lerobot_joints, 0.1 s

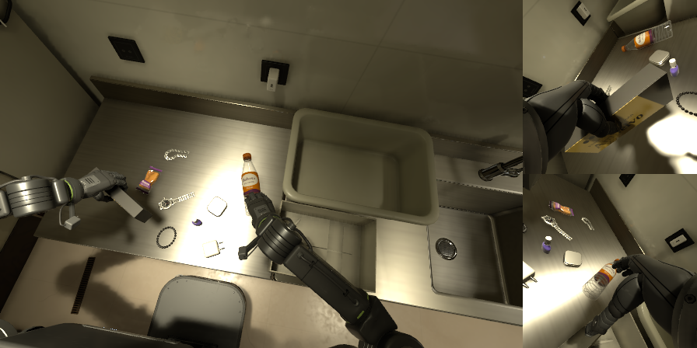R joints 63 73 -63 136 66 -65 34, 424 -199 973, -1 0 -100, 87 50 -1, 81, tips 13 -18 100, 18 96 101, 4 96 102, -11 96 99, -24 94 81. L joints 105 74 -109 136 67 -54 40, 422 200 972, 0 0 -100, -87 49 0, 27, tips 13 -23 104, 18 -62 105, 4 -62 104, -10 -62 101, -23 -71 92. Torso joints 701. Base. Camera 272 -210 1666, 38 2 -92, 17 -98 5
{"right_j1.pos": 63.5, "right_j2.pos": 73.2, "right_j3.pos": -63.2, "right_j4.pos": 135.7, "right_j5.pos": 66.0, "right_j6.pos": -64.8, "right_j7.pos": 33.9, "right_grip.pos": 100, "right_thumb_x.pos": 13.1, "right_thumb_y.pos": -17.6, "right_thumb_z.pos": 99.9, "right_index_x.pos": 17.9, "right_index_y.pos": 95.7, "right_index_z.pos": 100.6, "right_middle_x.pos": 3.8, "right_middle_y.pos": 96.5, "right_middle_z.pos": 101.7, "right_ring_x.pos": -10.8, "right_ring_y.pos": 96.3, "right_ring_z.pos": 98.9, "right_little_x.pos": -24.0, "right_little_y.pos": 94.0, "right_little_z.pos": 81.5, "left_j1.pos": 104.7, "left_j2.pos": 74.5, "left_j3.pos": -108.5, "left_j4.pos": 136.3, "left_j5.pos": 66.6, "left_j6.pos": -53.9, "left_j7.pos": 40.2, "left_grip.pos": 33, "left_thumb_x.pos": 12.8, "left_thumb_y.pos": -22.8, "left_thumb_z.pos": 104.5, "left_index_x.pos": 17.7, "left_index_y.pos": -61.8, "left_index_z.pos": 105.0, "left_middle_x.pos": 3.7, "left_middle_y.pos": -62.0, "left_middle_z.pos": 103.9, "left_ring_x.pos": -10.2, "left_ring_y.pos": -62.1, "left_ring_z.pos": 101.4, "left_little_x.pos": -23.4, "left_little_y.pos": -70.7, "left_little_z.pos": 92.1, "t1.pos": 701.4, "forward.pos": 0.0, "left.pos": 0.0, "turn_left.pos": 0.0}

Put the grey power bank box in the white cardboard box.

{"right_j1.pos": 63.4, "right_j2.pos": 73.3, "right_j3.pos": -63.2, "right_j4.pos": 135.9, "right_j5.pos": 66.1, "right_j6.pos": -64.7, "right_j7.pos": 33.9, "right_grip.pos": 100, "right_thumb_x.pos": 13.9, "right_thumb_y.pos": -17.0, "right_thumb_z.pos": 100.0, "right_index_x.pos": 17.8, "right_index_y.pos": 96.1, "right_index_z.pos": 99.9, "right_middle_x.pos": 3.8, "right_middle_y.pos": 96.5, "right_middle_z.pos": 101.8, "right_ring_x.pos": -10.8, "right_ring_y.pos": 96.3, "right_ring_z.pos": 98.8, "right_little_x.pos": -23.9, "right_little_y.pos": 93.7, "right_little_z.pos": 81.7, "left_j1.pos": 104.8, "left_j2.pos": 74.6, "left_j3.pos": -108.4, "left_j4.pos": 136.5, "left_j5.pos": 66.7, "left_j6.pos": -54.0, "left_j7.pos": 40.3, "left_grip.pos": 14, "left_thumb_x.pos": 14.2, "left_thumb_y.pos": -48.8, "left_thumb_z.pos": 94.4, "left_index_x.pos": 17.1, "left_index_y.pos": -47.4, "left_index_z.pos": 101.7, "left_middle_x.pos": 3.5, "left_middle_y.pos": -53.4, "left_middle_z.pos": 101.2, "left_ring_x.pos": -9.7, "left_ring_y.pos": -58.1, "left_ring_z.pos": 100.5, "left_little_x.pos": -23.4, "left_little_y.pos": -70.8, "left_little_z.pos": 92.1, "t1.pos": 701.5, "forward.pos": -0.9, "left.pos": -2.1, "turn_left.pos": 0.0}
